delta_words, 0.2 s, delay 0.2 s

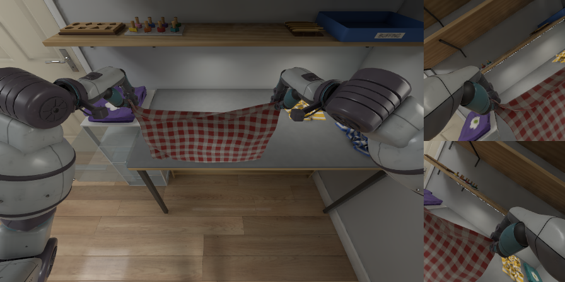R 208 315 437, -7 89 45, -13 -45 88, 0, tips 20 49 153, 31 64 155, 6 62 153. L -254 315 440, 8 89 44, -13 45 -88, 0, tips 17 -52 153, 31 -61 154, 5 -67 155. Base. Head 0 49. Camera 1493, 0 75 66, 100 0 0

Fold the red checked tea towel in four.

R right 5 down 38 near 28 tipnear 6 tipright 1t506539481i496471486m501489493 L right 2 down 37 near 29 tipnear 6 tipleft 1t509462481i496525487m502514493 B500500500 E499500
